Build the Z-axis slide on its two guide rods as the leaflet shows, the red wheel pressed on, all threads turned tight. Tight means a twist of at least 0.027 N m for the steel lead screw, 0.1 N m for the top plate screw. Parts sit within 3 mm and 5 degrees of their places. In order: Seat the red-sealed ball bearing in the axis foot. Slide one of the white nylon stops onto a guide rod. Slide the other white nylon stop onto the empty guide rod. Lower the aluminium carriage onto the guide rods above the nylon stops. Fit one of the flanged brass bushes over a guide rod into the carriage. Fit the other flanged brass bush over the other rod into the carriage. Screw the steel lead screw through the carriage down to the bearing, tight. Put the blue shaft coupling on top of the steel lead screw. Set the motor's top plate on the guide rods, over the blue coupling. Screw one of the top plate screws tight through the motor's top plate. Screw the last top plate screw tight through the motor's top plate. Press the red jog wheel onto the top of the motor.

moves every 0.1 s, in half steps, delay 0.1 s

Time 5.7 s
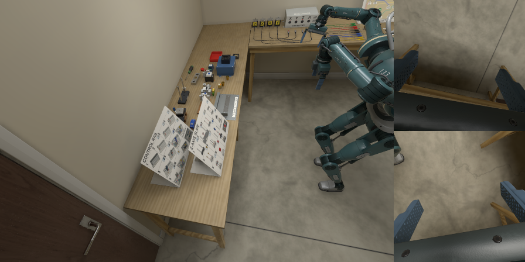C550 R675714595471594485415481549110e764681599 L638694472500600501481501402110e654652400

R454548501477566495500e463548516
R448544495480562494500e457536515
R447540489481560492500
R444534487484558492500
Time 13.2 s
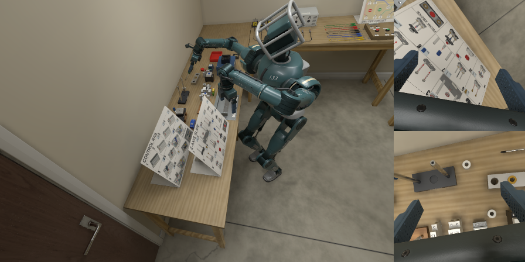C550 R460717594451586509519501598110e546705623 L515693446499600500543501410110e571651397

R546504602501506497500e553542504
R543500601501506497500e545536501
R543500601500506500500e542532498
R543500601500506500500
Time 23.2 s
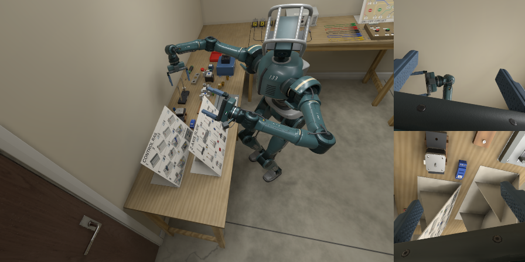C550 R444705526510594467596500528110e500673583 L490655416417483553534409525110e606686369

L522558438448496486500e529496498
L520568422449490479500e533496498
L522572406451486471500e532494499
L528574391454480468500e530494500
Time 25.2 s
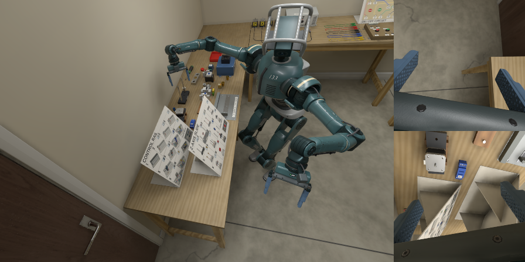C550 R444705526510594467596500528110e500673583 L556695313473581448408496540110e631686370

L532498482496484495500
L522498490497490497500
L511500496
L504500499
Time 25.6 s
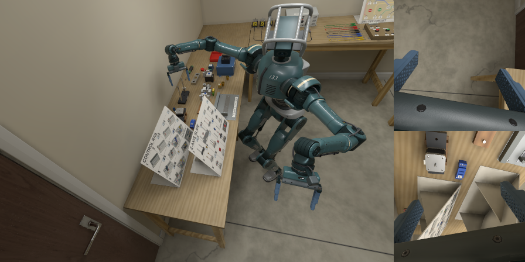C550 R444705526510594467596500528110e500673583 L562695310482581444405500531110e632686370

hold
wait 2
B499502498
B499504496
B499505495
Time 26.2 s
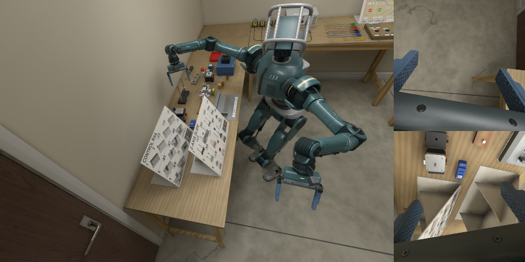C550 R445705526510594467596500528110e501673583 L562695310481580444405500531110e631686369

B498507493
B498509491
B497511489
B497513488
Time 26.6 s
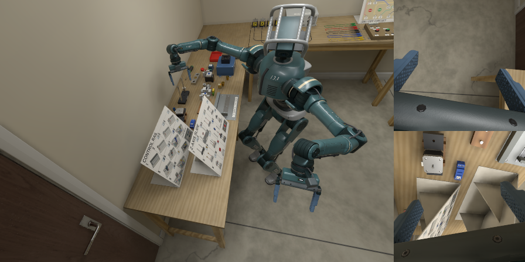C550 R447705527509594467597500525110e505673583 L559695308480580444406500533110e630686366

B497515486
B496517484
B496518482
B495520480
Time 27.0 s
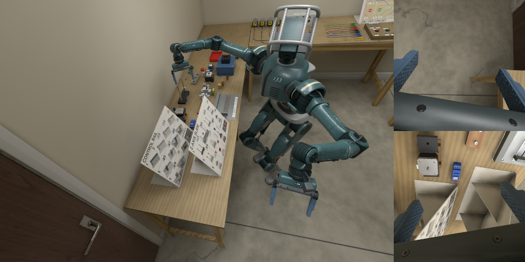C550 R453705529508594467598500521110e513673582 L555695305478581445407500538110e628686359

B495521479
B495523477
B495525476
B494526474
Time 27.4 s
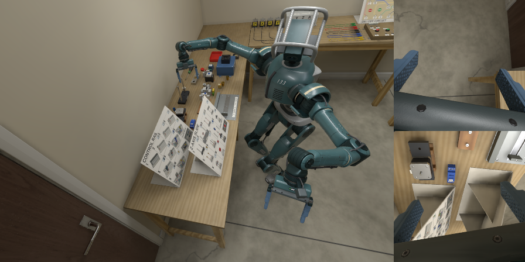C550 R461705531505594466599500515110e525673579 L548695300474580447410500544110e624686349

B494527473
B494529471
B493531470
B493532469
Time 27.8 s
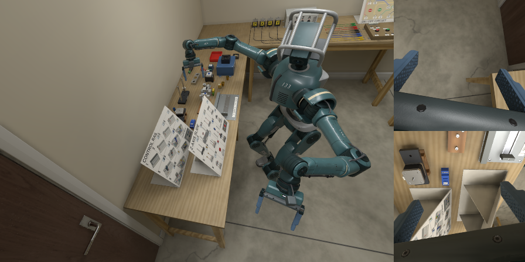C550 R471705533502594466600500506110e540673576 L538695296470580449414500551110e618686338

B493533468
B493534467
B492535466
B492536465
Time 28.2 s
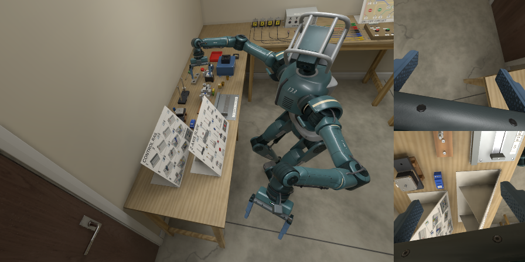C550 R483705533499594466600500496110e556673569 L527695291465581452419500559110e611686325

B492537464
B492537463
B492538462
B492539461
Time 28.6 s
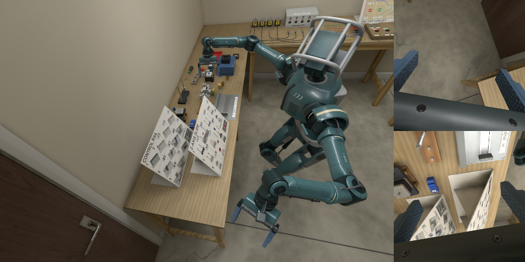C550 R497705533495594466599500485110e573673561 L513695287460581457426500568110e600686311

B492540461
B492540461
B492541461
B491541460
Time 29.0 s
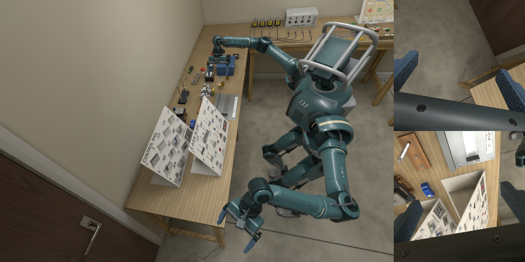C550 R511705531491594467596500474110e591673549 L499695285455581462435500576110e588686298

B491541459
B491541459
B492542459
B492541460
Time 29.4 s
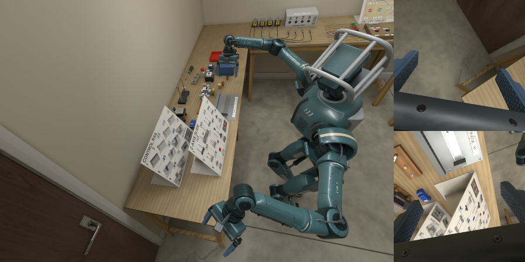C550 R526705527487594468592500462110e607673535 L483695284450581467445500583110e573686287

B492541460
B491541460
B491541460
B492540461
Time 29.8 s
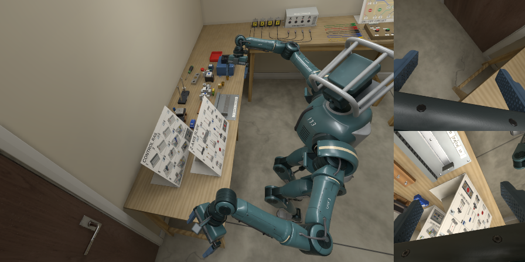C550 R540705521484594470587500451110e621673519 L468695286447581474455500590110e558686277

B492539461
B492539462
B492539462
B492538463
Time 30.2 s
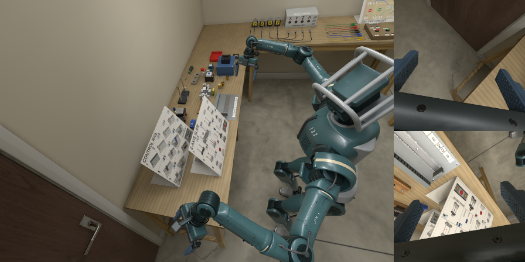C550 R552705514480594472581500441110e633673503 L453695289444580480466500594110e542686270

B492537464
B492535465
B492534466
B493534467
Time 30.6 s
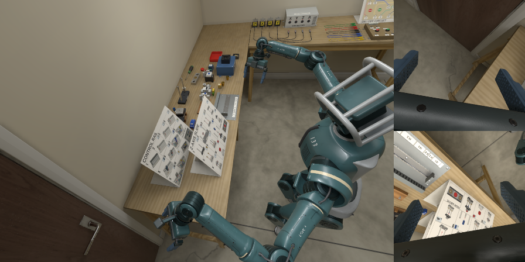C550 R563705506477594475574500433110e642673487 L440695293442581486477500597110e526686264

B493533468
B493531469
B493530470
B494529472
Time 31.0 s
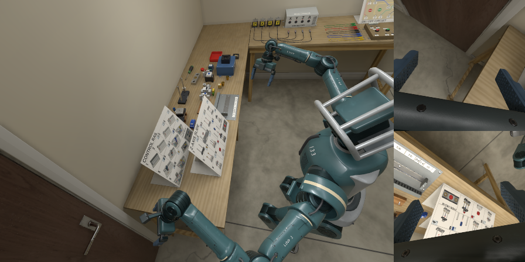C550 R572705498475594477567500426110e649673472 L429695298441581492486500599110e512686261

B494528473
B494526475
B495524476
B495522478
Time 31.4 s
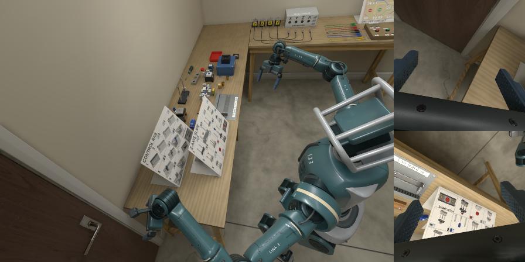C550 R579705491473594479561500421110e653673459 L420695302441581497494500600110e501686260

B495521479
B496520481
B496518482
B496516484
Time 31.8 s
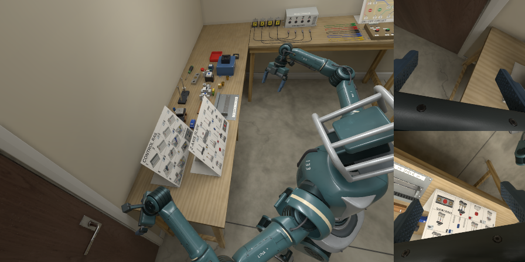C550 R584705485472594481556500417110e656673449 L414695307441580500500500600110e492686259

B497514486
B497512488
B497511490
B498509492
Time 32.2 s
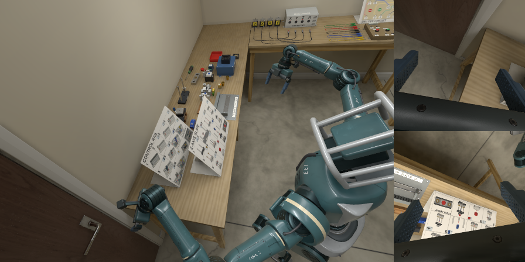C550 R587705481471594482552500415110e657673442 L410695310441581503504500600110e486686259

B499507493
B499505495
B499503497
hold
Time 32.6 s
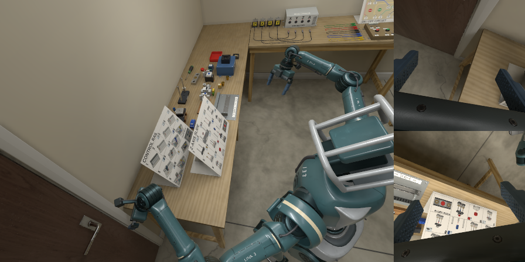C550 R588705479471594482551500414110e657673439 L408695311441581504506500600110e483686259

hold
hold
B500501499
B499503497
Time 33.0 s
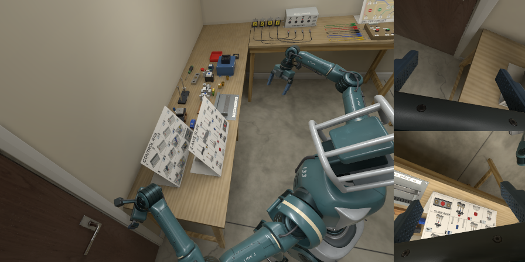C550 R588705479471594482551500414110e657673439 L408695312441580504506500600110e483686259

B497505494
B495507491
B494510488
B492513486
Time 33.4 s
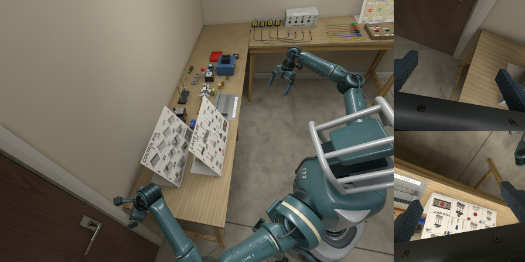C550 R591705477470594483549500413110e659673435 L407695313441580505508500600110e481686259

B491516483
B490518480
B489521476
B487523474
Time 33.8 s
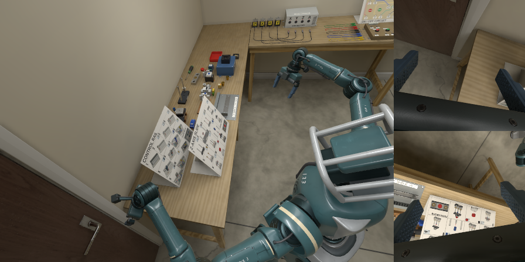C550 R596705470470594485544500410110e663673423 L404695316441581508514500599110e474686258

B486525472
B485527470
B484529467
B483531465
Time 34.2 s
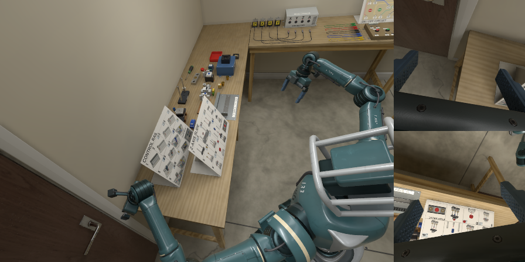C550 R604705458468594487536500407110e667673405 L399695322442581513523500597110e464686258

B482532463
B481534461
B481535460
B480537458
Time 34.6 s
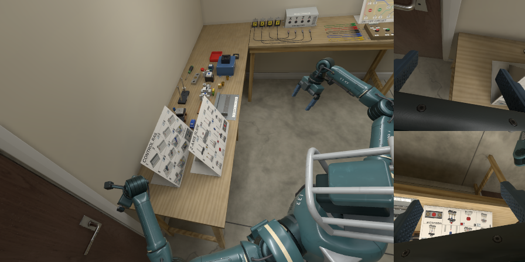C550 R614705442467594491525500403110e670673382 L394695331444580520534500594110e451686260

B479538458
B479539456
B479540455
B478541454
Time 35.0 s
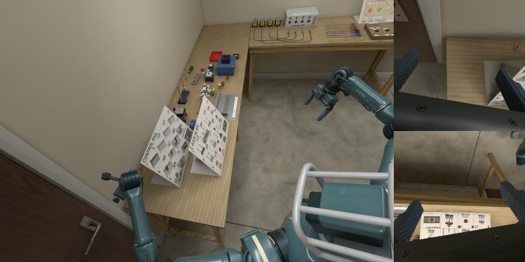C550 R622705423466594495512500401110e669673355 L390695341447580527546500589110e436686263

B478541455
B478541454
B478541454
B478541453
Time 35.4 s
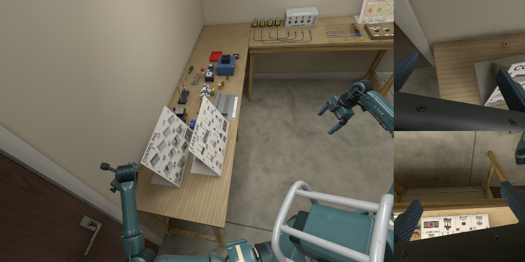C550 R627705401466594500498500400110e665673328 L386695352452581534557500582110e422686269

B478540454
B478540455
B478540456
B479539457
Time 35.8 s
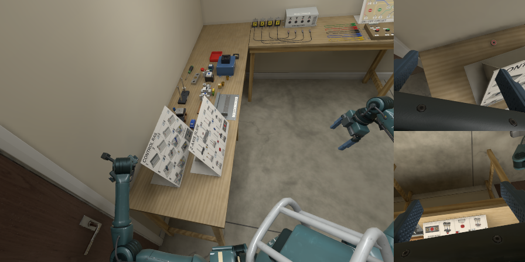C550 R630705379466594505485500401110e658673301 L385695364457581541568500573110e408686276

B480537458
B481536459
B481535460
B481534462
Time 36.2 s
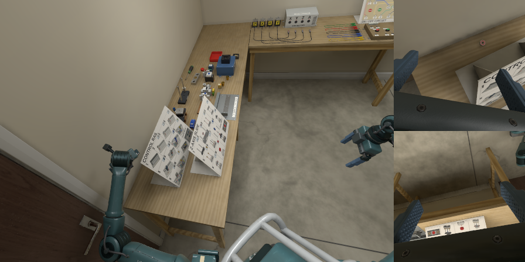C550 R630705358467594509472500404110e648673278 L385695375462581546577500564110e397686285

B482532464
B484530466
B485528468
B485526470
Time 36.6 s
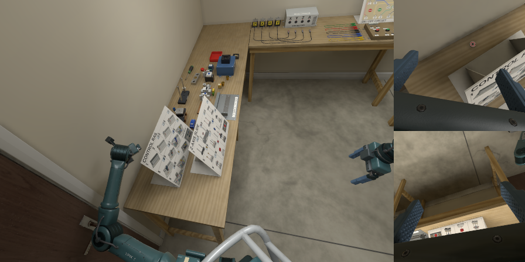C550 R628705341468594513462500407110e637673260 L386695384467581550583500555110e388686293

B486524473
B488522475
B489519478
B490517481
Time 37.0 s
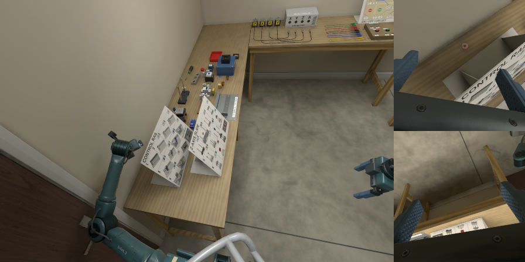C550 R625705328469594515455500411110e628673247 L387695390472581552588500548110e383686299

B492514484
B493512486
B495509489
B496507492
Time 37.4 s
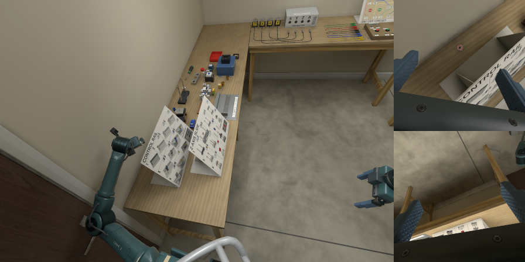C550 R623705321470594517450500413110e623673240 L388695394474581553590500544110e380686303

B498504496
hold
hold
hold
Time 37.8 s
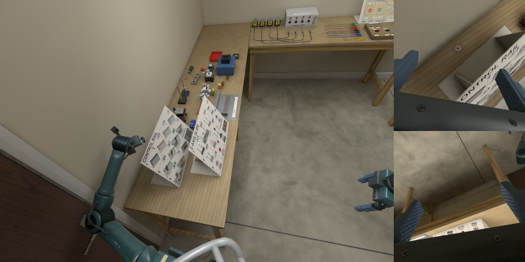C550 R622705319470594517450500414110e622673240 L388695395475581554590500543110e379686303

hold
hold
L490506487502504501460
L481512473504506502460
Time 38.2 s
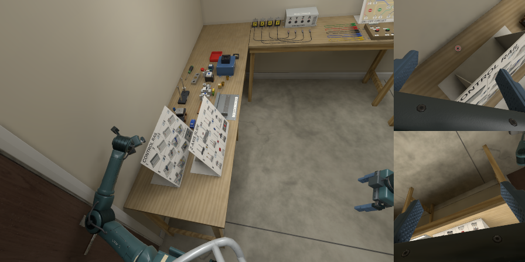C550 R623705319470594517450499414110e622673240 L388695394475580554591500542105e378686302

L474514463504508502460
L474516463504508502460
L474518463504508502460
L475520466504508502468
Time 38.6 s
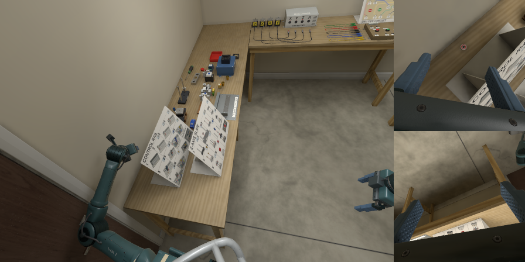C550 R622705319470594517450500414110e622673240 L382699386477578558593500537069e372690291

L478524471504508502500
L480528476504508502500
L480538481504508502500
L480550485504508500500
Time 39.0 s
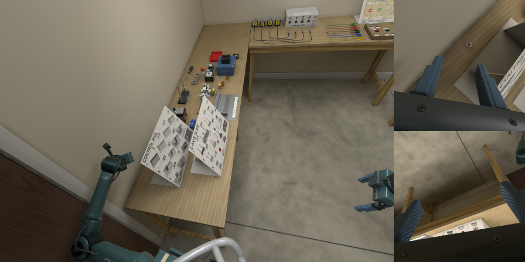C550 R622705319470594517450500414110e622673240 L377705381480576562595500531046e368692281

L482562490504508500500
L484570496506508502500e494512463
L487574501506508502500e494512467
L488572503506508500500e496508472
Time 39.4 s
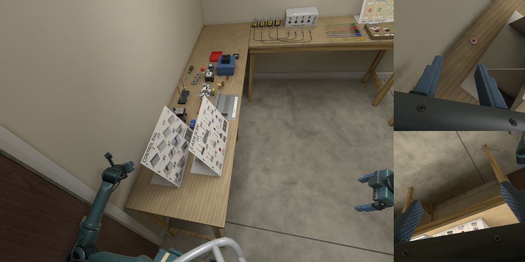C550 R622705319470594517450500414110e622673240 L374720380483573566597500525046e367695272

L487572501506508500500
L487568501506506500500
L491560501504504502500
L493544501504504502500
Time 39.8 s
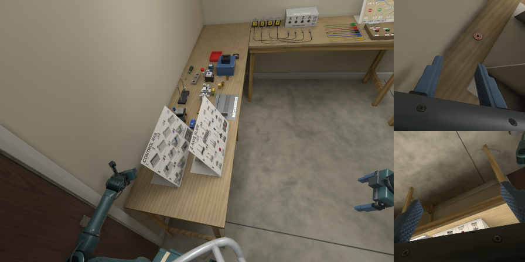C550 R622705319470594517450500414110e622673239 L371734380485570570598500521046e366695268

L496522500
hold
L500500500
hold
L501502503
L502518512
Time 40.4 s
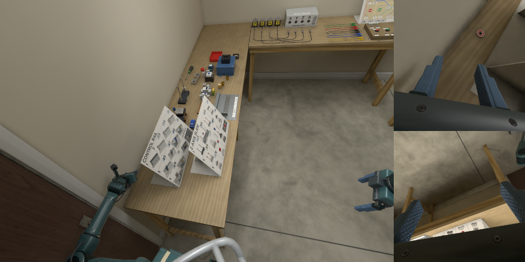C550 R622705319470594517450500414110e622673239 L371738380486569571598500520046e366695268

L503536523498502499500
L504550532496502498500
L505556535496502500500
L506558537496502500500
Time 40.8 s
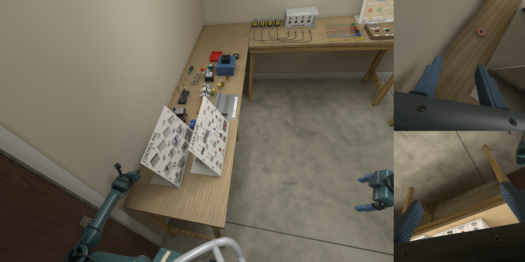C550 R622705319470594517450500414110e622673239 L371747386487571569598500518046e367694276

L505556539496502498500
L506550542496504498500
L508542542498504499500
L510532543500504500500
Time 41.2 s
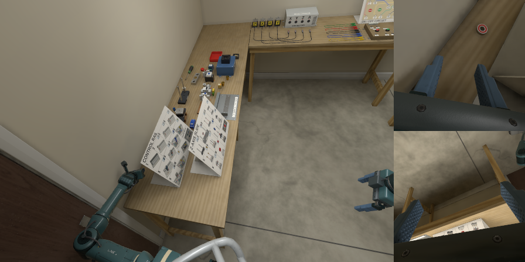C550 R622705319470594517450500414110e622673239 L373758396489573568599500516046e371693288

L509524541500504500500
L510516539502504501500
L509514541502506501500
L510510543502506501500
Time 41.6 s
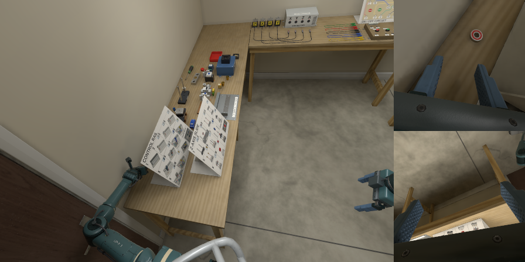C550 R622705319470594517450500414110e622673239 L375763404492572568599500512046e376694298

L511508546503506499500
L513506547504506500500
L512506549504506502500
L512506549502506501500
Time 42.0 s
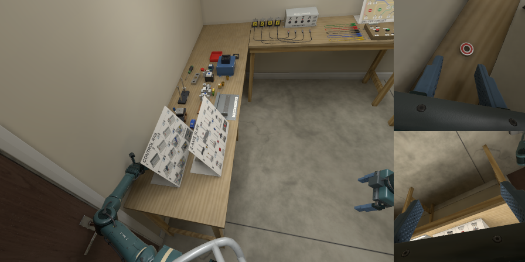C550 R622705319470594517450500414110e622673239 L377764415495571570600500507046e382696307

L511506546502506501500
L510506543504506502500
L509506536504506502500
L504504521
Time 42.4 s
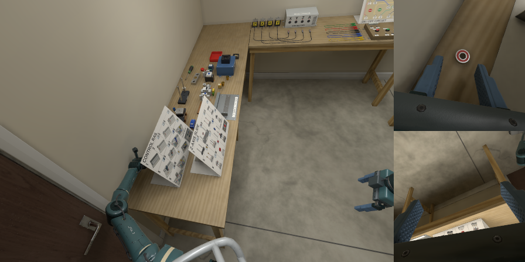C550 R622705319470594517450500414110e622673239 L380765424498569572600500503046e389700315

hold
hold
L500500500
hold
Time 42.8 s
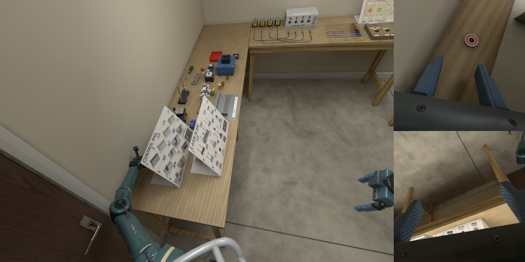C550 R622705319470594517450500414110e622673239 L380766425498569572600500502046e390701316

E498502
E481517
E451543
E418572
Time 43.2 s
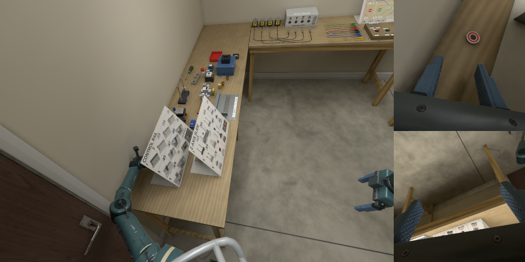C550 R622705319470594517450500414110e622673239 L380766425498569572600500502046e390701316

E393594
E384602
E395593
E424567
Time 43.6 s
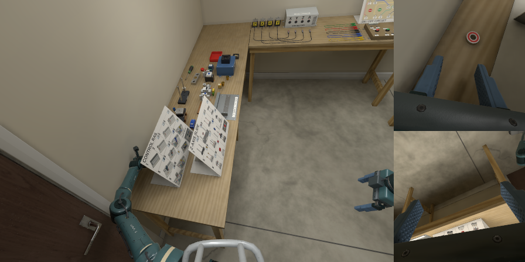C550 R622705319470594517450500414110e622673239 L380766425498569572600500502046e390701316

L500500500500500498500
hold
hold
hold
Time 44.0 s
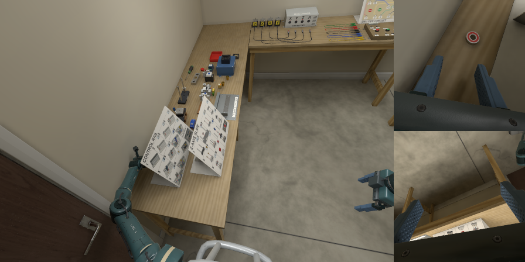C550 R622705319470594517450500414110e622673239 L380766425499569572600500502046e390701316

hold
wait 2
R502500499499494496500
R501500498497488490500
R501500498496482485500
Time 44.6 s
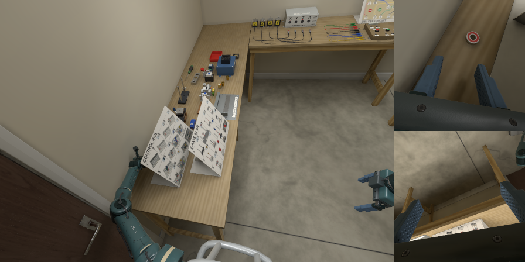C550 R623705319472595515452500412110e621673240 L380766425499569572600500502046e390701316

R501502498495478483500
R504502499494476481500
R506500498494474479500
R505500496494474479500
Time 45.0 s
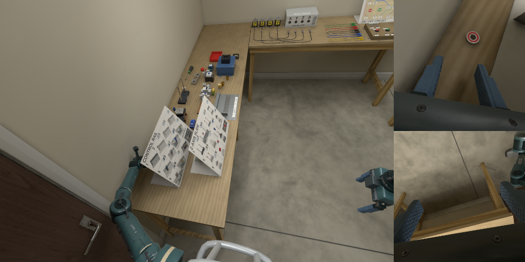C550 R623705319483598508468502405110e620671243 L380766425498569572600500502046e390701316

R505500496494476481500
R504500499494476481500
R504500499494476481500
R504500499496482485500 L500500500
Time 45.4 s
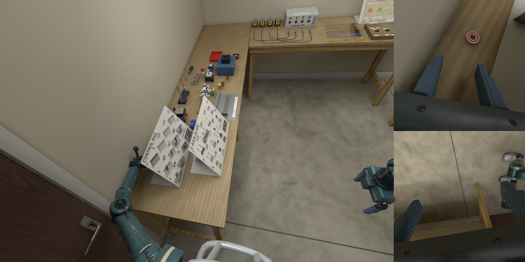C550 R624705318497600502486502401110e619669245 L380766425499569572600500502046e390701316

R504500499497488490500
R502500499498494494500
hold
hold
